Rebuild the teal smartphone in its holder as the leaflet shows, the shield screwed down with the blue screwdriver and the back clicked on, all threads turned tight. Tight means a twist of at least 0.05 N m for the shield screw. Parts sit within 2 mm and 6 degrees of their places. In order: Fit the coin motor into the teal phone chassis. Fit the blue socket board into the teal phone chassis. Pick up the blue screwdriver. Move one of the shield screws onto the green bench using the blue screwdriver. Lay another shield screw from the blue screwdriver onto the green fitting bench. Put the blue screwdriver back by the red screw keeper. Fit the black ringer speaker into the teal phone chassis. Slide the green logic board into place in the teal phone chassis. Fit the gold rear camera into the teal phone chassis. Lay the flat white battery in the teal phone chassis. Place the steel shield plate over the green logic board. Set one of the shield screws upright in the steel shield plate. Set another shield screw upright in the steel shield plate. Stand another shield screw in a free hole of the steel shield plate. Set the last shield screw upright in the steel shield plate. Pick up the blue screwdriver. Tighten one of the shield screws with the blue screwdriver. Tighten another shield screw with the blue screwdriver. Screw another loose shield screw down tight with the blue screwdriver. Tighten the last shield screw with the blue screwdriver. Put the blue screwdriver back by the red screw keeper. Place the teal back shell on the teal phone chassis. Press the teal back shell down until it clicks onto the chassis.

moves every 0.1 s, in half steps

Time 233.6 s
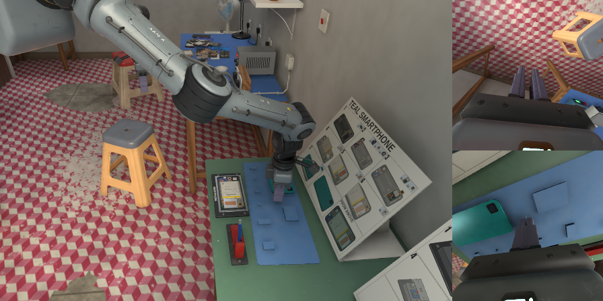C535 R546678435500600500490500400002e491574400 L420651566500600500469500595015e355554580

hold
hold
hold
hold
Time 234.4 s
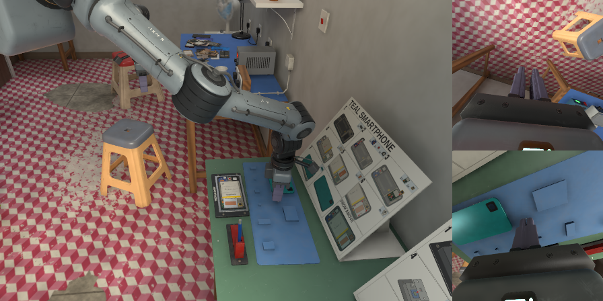C535 R546678435500600500490500400002e491573400 L420651566500600500469500595015e355554580

hold
hold
hold
hold
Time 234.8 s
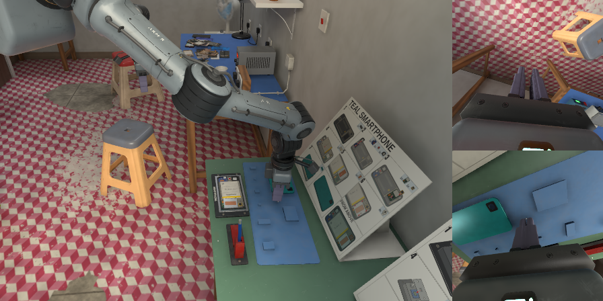C535 R546678435500600500490500400002e491573400 L420651566500600500469500595015e355554580

hold
hold
Re490516501
Re477536506
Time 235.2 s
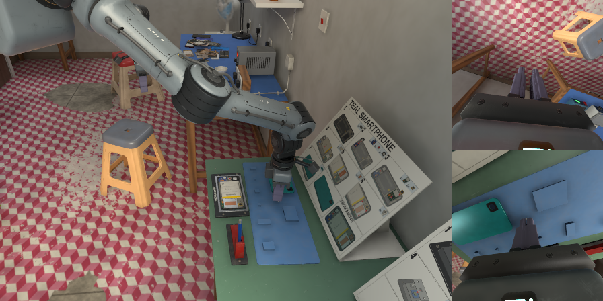C535 R546678436500600500490500400002e490575400 L420651566500600500469500595015e355554580

Re470546510
Re468546513
Re470546517
Re469544521
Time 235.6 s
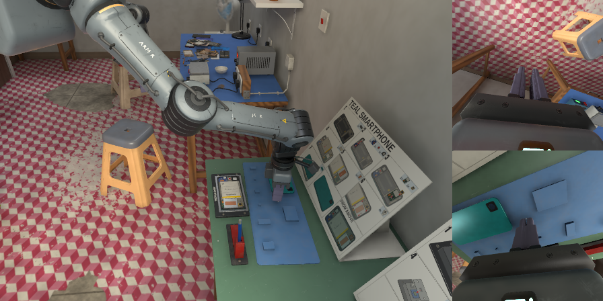C535 R546678435500600500490500400002e484585403 L420651566500600500469500595015e355554580

Re469544526
Re468542530
Re467540534
Re468538536
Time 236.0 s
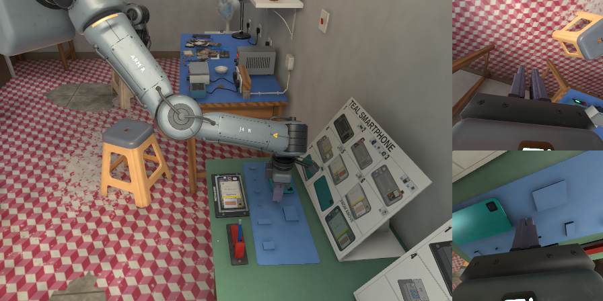C535 R545678435500600500490500400002e476594409 L420651566500600500469500595015e355554580

Re468536536
Re469534538
Re467530539
Re467528539
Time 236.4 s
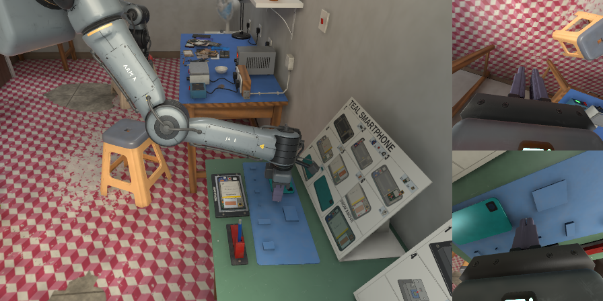C535 R545678435500600500490500400002e470601418 L420651566500600500469500595015e355554580

Re468526536
Re469522534
R502500499e470518529
Re473516526
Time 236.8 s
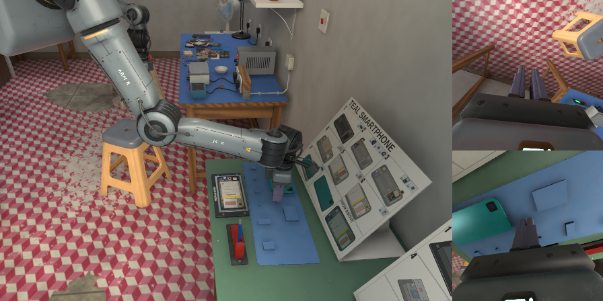C535 R546678435500600500490500400002e463606426 L420651566500600500469500595015e355554580

Re474514524
R500500500e477510520
Re481508519
Re485508518
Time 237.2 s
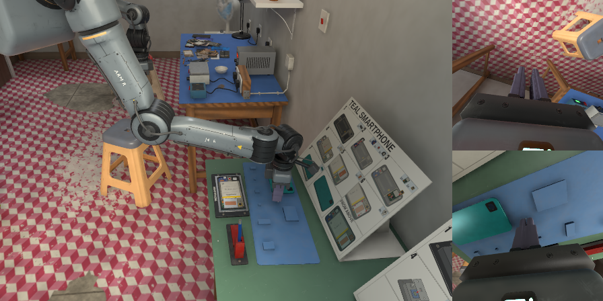C535 R546678435500600500490500400002e458609431 L420651566500600500469500595015e355554580

hold
hold
hold
R498484488
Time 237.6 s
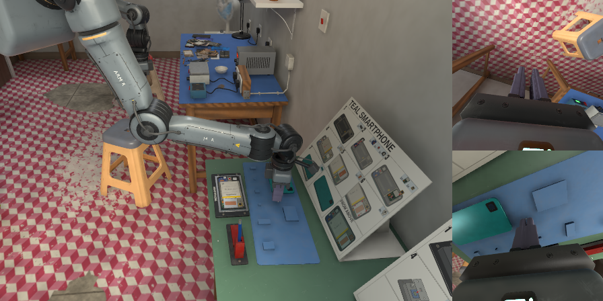C535 R546678435500600500490500400002e457609432 L420651566500600500469500595015e355554580

R497470472
R494478439e499498484
R490492410e504496469
R488498396e505496465
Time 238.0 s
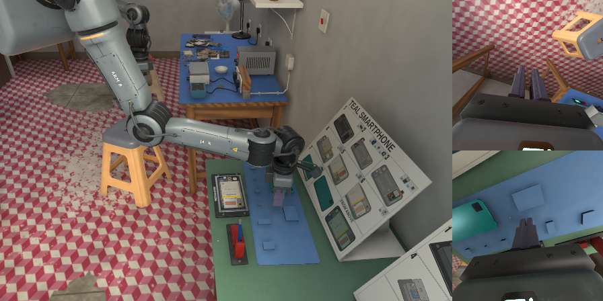C535 R544674423500600500490500400002e456609429 L420651566500600500469500595015e355554580

R487500394e508494461
R487500394e509490457
R490498396500502500500e509488452
R490500404502516495500e503492459
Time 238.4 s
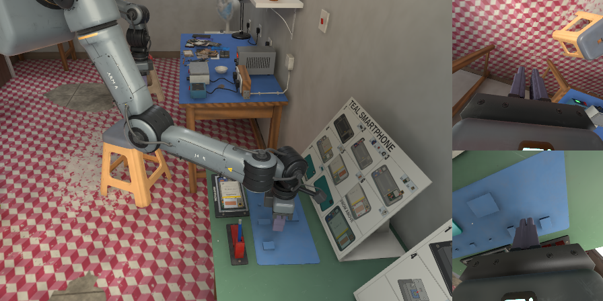C535 R541673399500600500490500401002e458607419 L420651566500600500469500595015e355554580

R493500418505534490500e490498476
R495500436510558480500
R500500451514578472500
R502500455517586471500
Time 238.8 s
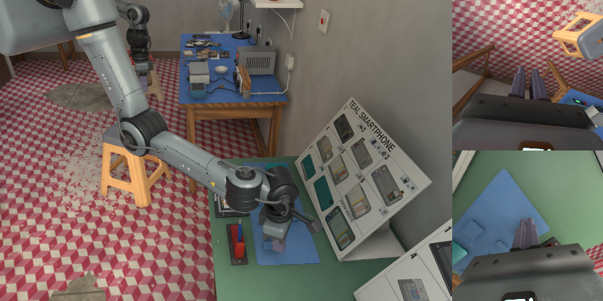C535 R540673384516599505451512414002e454609418 L420651566500600500469500595015e355554580

R503496454522586471500
R505496454528584471500
R503496454535582471500e520500552
R502496455537580473500e535494553
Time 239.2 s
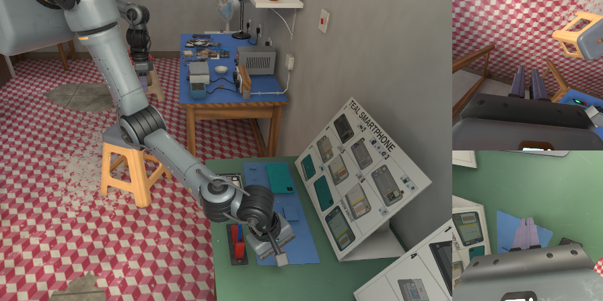C535 R541672374541591507415541466002e454610428 L420651566500600500469500595015e355554580

R501496460540578474500e544488548
R493494467547574476500e559478543
R481494477551568476500
R477498489542550481500
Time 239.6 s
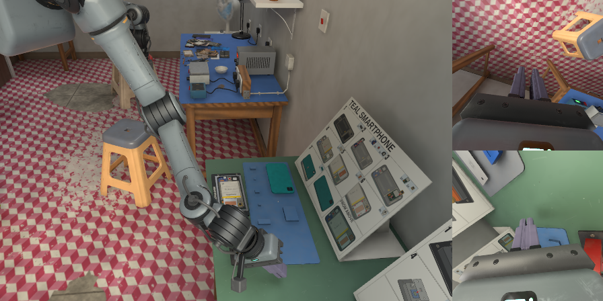C535 R539671366562578508425557532002e466605438 L420651566500600500469500595015e354554580

R480500496532534487500
R483498500526528489500
R483498500524526490500e502498495
R483498500526526489500e463522477
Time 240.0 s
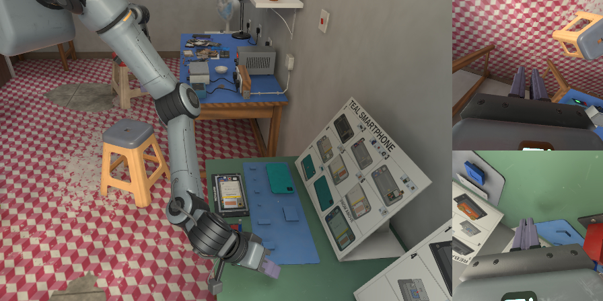C535 R535671366572569508442553561002e472602439 L420651566500600500469500595015e354554580

R477500500532526489500e440534461
R475498502540528488500e438530454
R477496501544528487500e443524458
R477496501551532483500e445520462
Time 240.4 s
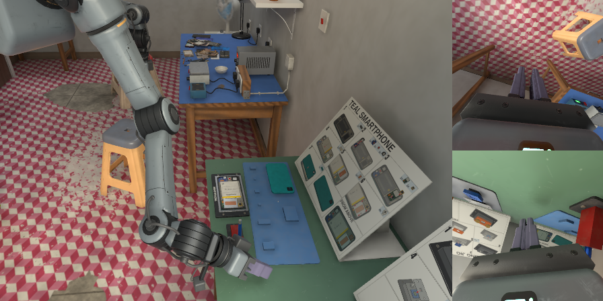C535 R530670366579560510461537585002e459608431 L420651566500600500469500595015e355554580

R470496500562540479500e440520466
R468502498557536482500e445516474
R477514500538524487500e458510483
R489522499521512493500e467506484
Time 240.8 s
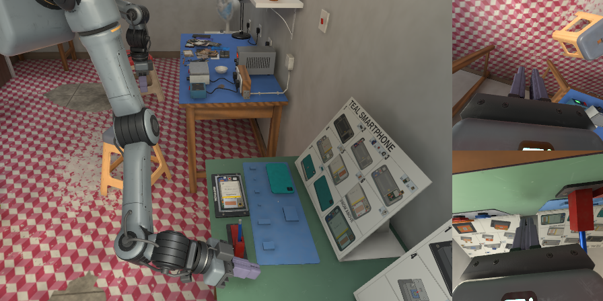C535 R524671366589545509488504599002e448612426 L420651566500600500469500595015e355554580

R494532500508504497500e471504478
R497532499e476502481
R500526500e483500482
R500518500e490500489
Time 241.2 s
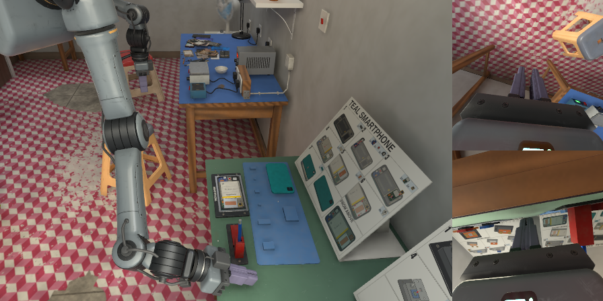C535 R524678366590544509489501599002e443612421 L420651566500600500469500595015e355554580

Re496500495
hold
hold
R501500502500500500511
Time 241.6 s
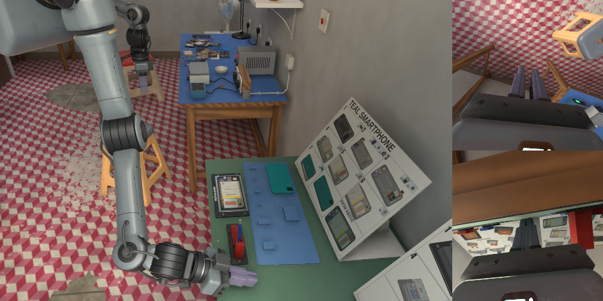C535 R523679366589544509489501599002e442612420 L420651566500600500469500595015e355554580

hold
R500500500
hold
hold
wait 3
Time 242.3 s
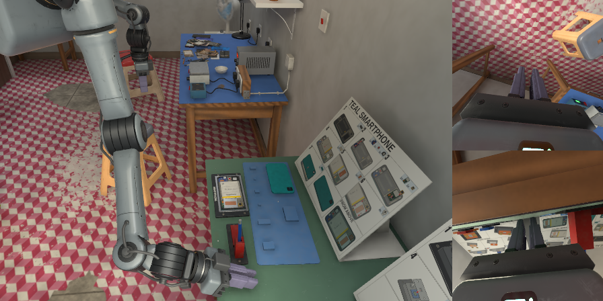C535 R523679366589544509489501599013e442612420 L420651566500600500469500595015e355554580

R500498500
R504488499e493502504
R510478499e490502508
R528476497e494500500
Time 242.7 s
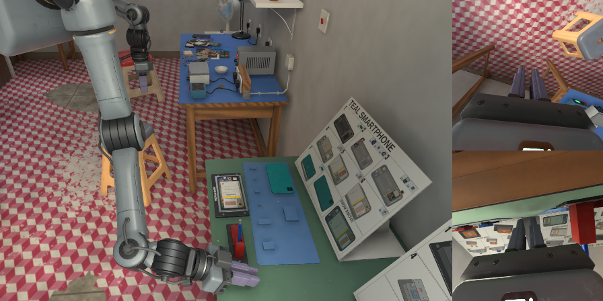C535 R525675366589544509490501599013e441612421 L420651566500600500469500595015e355554580

R547482496501500502500e497498491
R552492497499500515500e505498496
R546504497496500533500e517498507
R539512497494500551500
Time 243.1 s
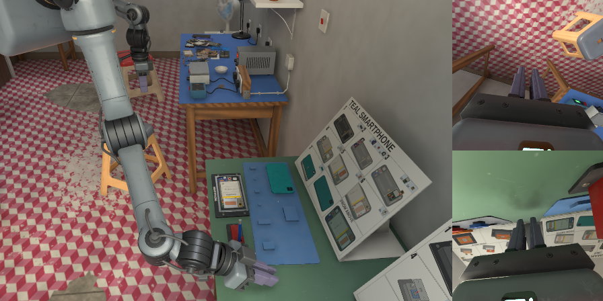C535 R536675365580559509489500599013e443612421 L420651566500600500469500595015e355554580

R532516495493500560500
R524512496493502553500
R516510497495502542500
R506506500498500524500
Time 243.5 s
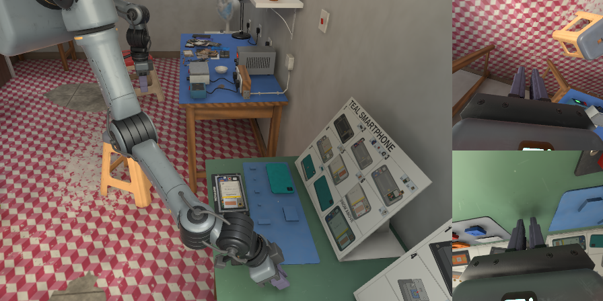C535 R541678364554584505490500599013e448610418 L420651566500600500469500595015e355554580

R502502499
hold
hold
hold
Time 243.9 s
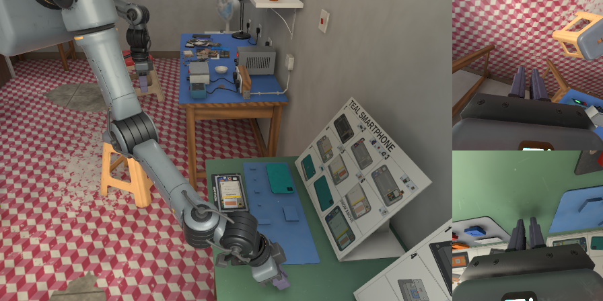C535 R541678364553585505489501599013e449610418 L420651566500600500469500595015e354554580

R501478504
R504454511
R512438530501500502500
R518428547
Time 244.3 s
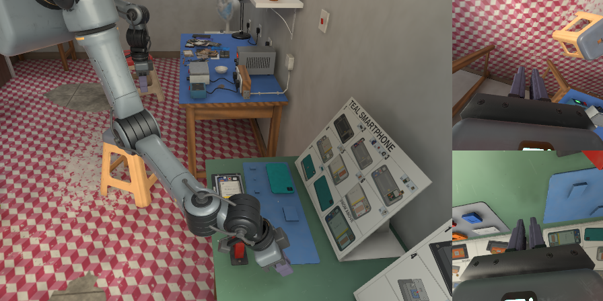C535 R542667369552585505490501599013e450611422 L420651566500600500469500595015e355554580

R520422559501500502500e520500559
R519420563e526496563
R523420566501500502500e528494558
R526428569499500504500e522492552
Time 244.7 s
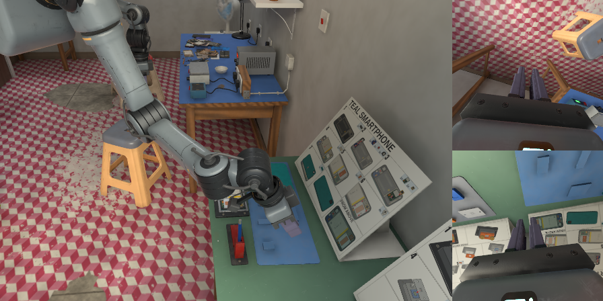C535 R547649383551586505490501599013e455610435 L420651566500600500469500595015e355554580

R530454583e498500537
R534482594
R534498598
R536500600
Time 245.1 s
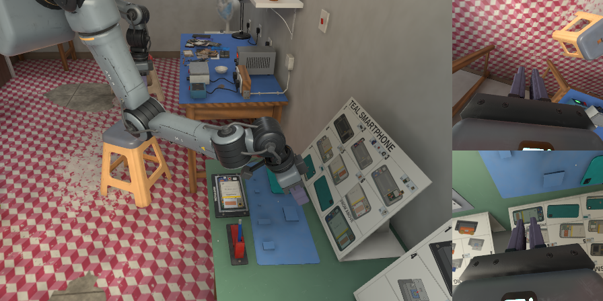C535 R555645404550587505490501599013e451611439 L420651566500600500469500595015e355554580

R537500602
R534500600
R533502597
R530504589
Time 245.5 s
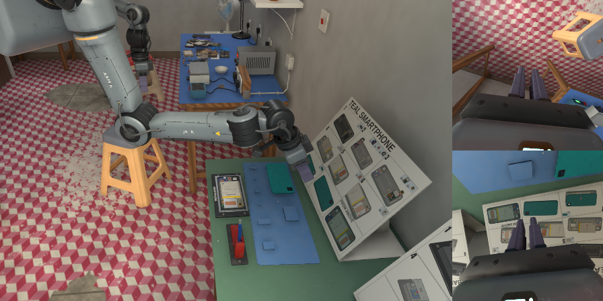C535 R562645425550587504490501599013e448612435 L420651566500600500469500595015e355554580

R526512569
R518524547
R508536523
R501542508
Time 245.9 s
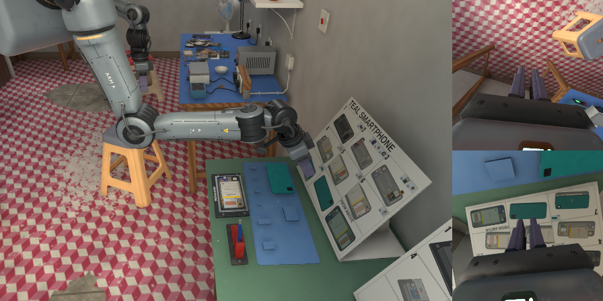C535 R566651434550586505490501599013e449612431 L420651566500600500469500595015e355554580

R499544503
R500544500
R501544497
R499544498
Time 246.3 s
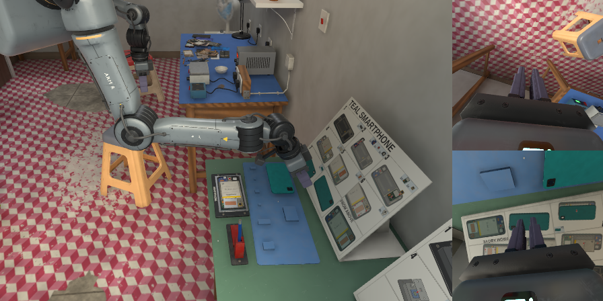C535 R566661434550586505490500599013e448612429 L420651566500600500469500595015e355554580

R500542500
R500542500
R500544500
R500544500
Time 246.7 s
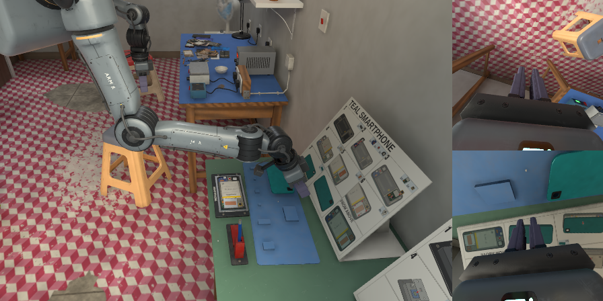C535 R566671434550586505490500599013e449612428 L420651566500600500469500595015e355554580

R500542500
R500536500
R500520500
hold
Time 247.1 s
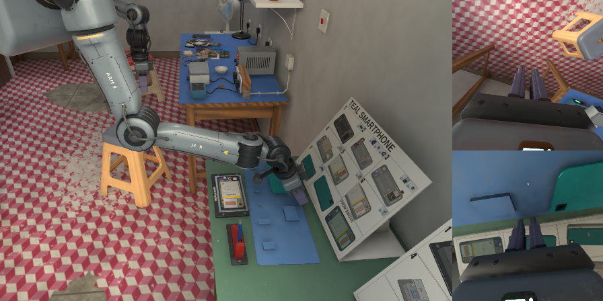C535 R566677434550586505490500599013e450611427 L420651566500600500469500595015e355554580

R501500502
hold
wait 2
R485496501499500511497
R469492502498500526500
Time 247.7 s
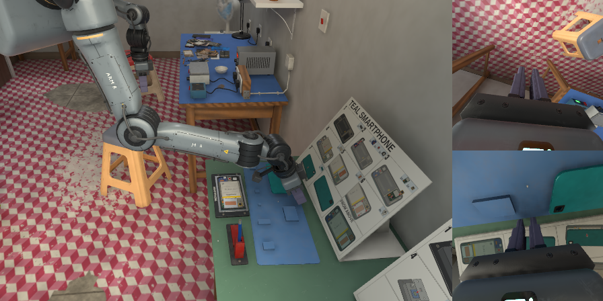C535 R563677434545589505490500599013e450611427 L420651566500600500469500595015e355554580

R451496504495500546500
R438504504492500564500
R444506504493500555497
R460506505497500535500
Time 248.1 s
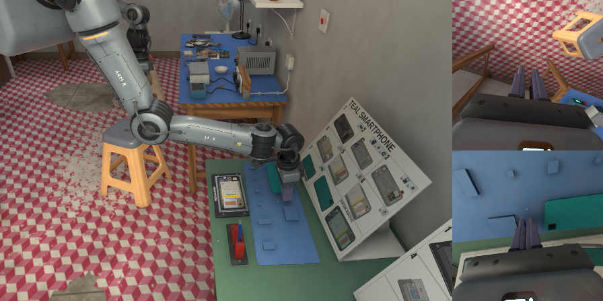C535 R552677436509600501490500599005e457609431 L420651566500600500469500595015e355554580

R475514502498500520504
R492520501
R499512498
R499504498
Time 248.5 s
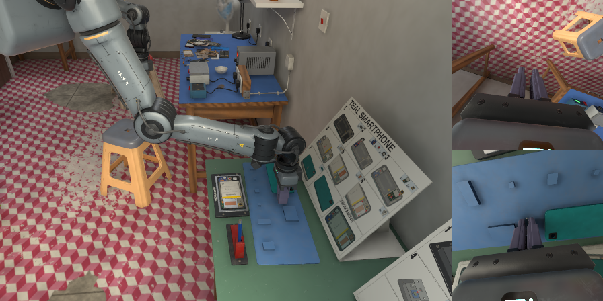C535 R550680436503600500490500599008e460608432 L420651566500600500469500595015e355554580

hold
hold
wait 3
R501502502
R501504502
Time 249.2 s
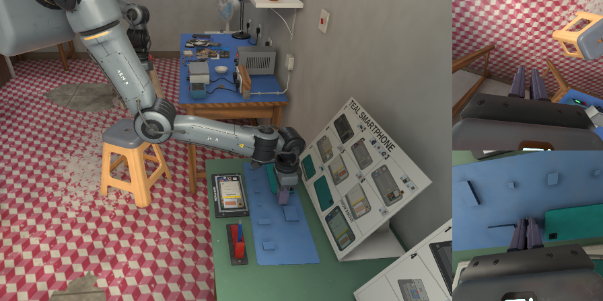C535 R550681436503600500490500599008e460608432 L420651566500600500469500595015e355554580

hold
hold
hold
R500500500500500500497
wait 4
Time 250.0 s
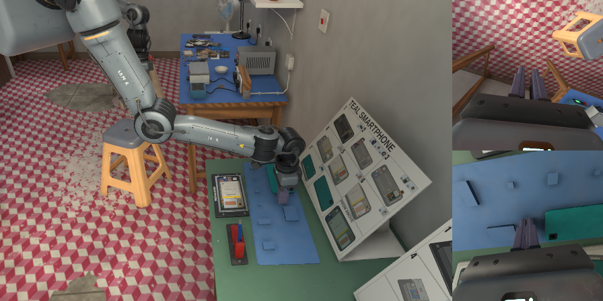C535 R550681436503600500490500599001e460608432 L420651566500600500469500595015e355554580

hold
hold
hold
hold
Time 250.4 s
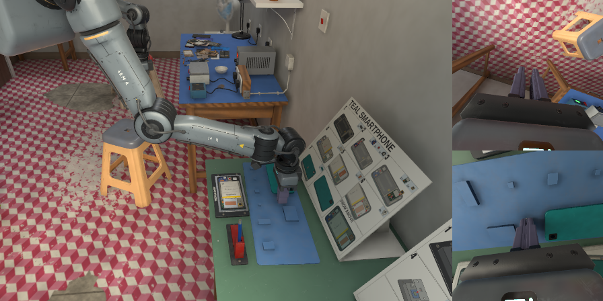C535 R550681436503600500490500599001e460608432 L420651566500600500469500595015e355554580

hold
hold
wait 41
R501490502
R504482501
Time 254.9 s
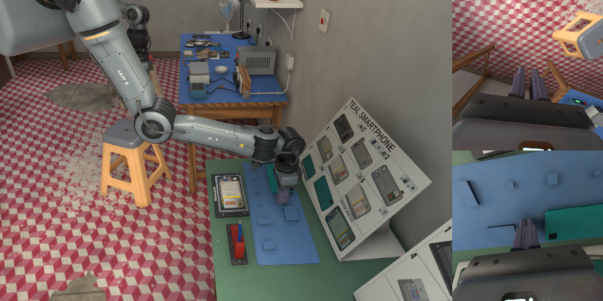C535 R550680436503600500490500599000e460608432 L420651566500600500469500595015e355554580

R511482501
R513488502
hold
hold
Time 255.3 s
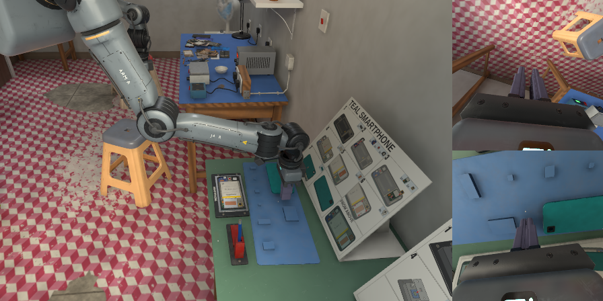C535 R552677436503600500490500599000e462608432 L420651566500600500469500595015e355554580

hold
R493508498500500500509
R487514498
R487516498
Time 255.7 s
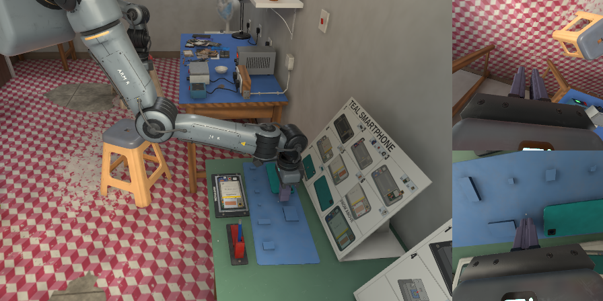C535 R551679436503600500490500599000e460608432 L420651566500600500469500595015e355554580

R495514498
R500508500
hold
R500500500
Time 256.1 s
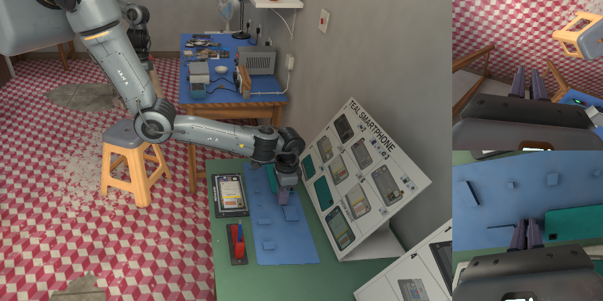C535 R550681436503600500490500599009e460608432 L420651566500600500469500595015e355554580

hold
hold
R500502500
R499506498
hold
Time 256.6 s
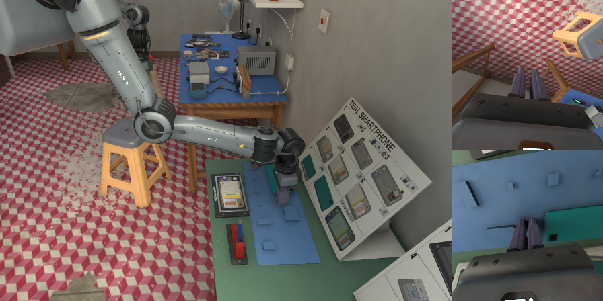C535 R550681436503600500490500599009e460608432 L420651566500600500469500595015e355554580

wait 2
R500500500
R502498499
hold
R500498500
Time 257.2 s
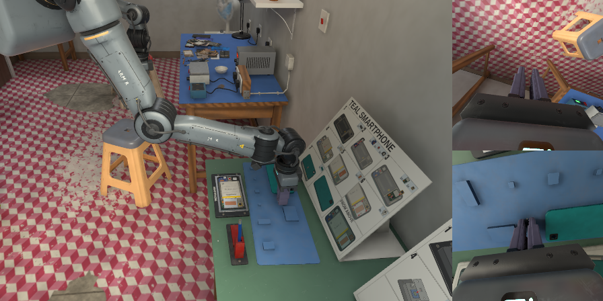C535 R550681436503600500490500599009e460608432 L420651566500600500469500595015e355554580

hold
hold
hold
R500500500500500500497
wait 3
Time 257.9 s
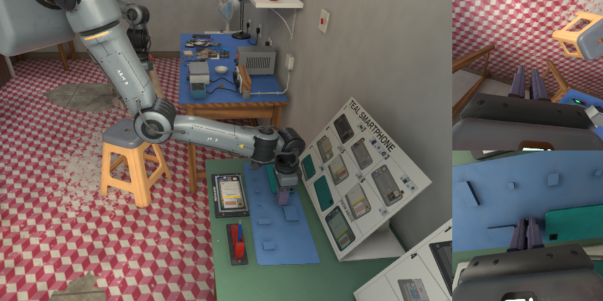C535 R550681436503600500490500599009e460608432 L420651566500600500469500595015e355554580

hold
R500500500500500500497
hold
hold
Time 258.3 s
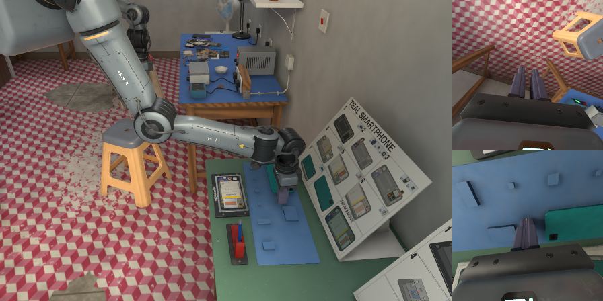C535 R550681436503600500490500599000e460608432 L420651566500600500469500595015e355554580

R503490501
R504480501
R511480501
R515488501
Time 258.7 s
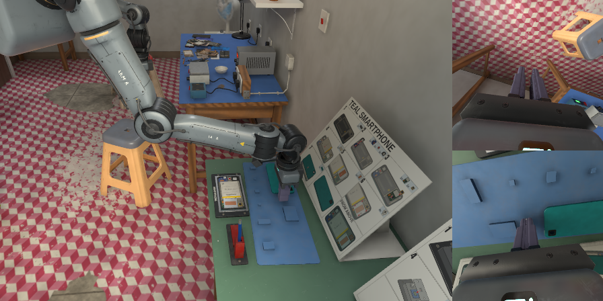C535 R551678436503600500490500599000e460608432 L420651566500600500469500595015e355554580

R511494502
hold
hold
hold
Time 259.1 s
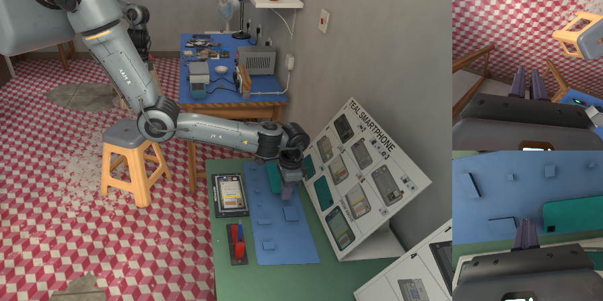C535 R552677436503600500490500599000e462607432 L420651566500600500469500595015e355554580

hold
R499484498
R499470496500500500513
R494470483
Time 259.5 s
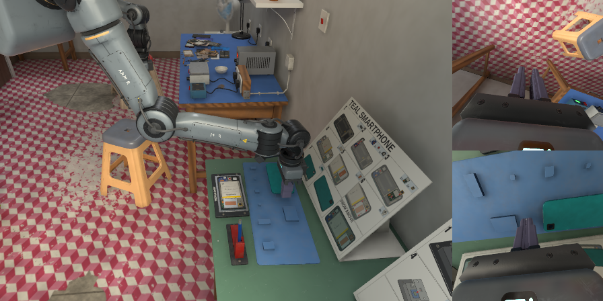C535 R552674436503600500490500599000e461608433 L420651566500600500469500595015e355554580

R487476468501500502500
R482480460499500504500
R482480460499500504500
R486484465
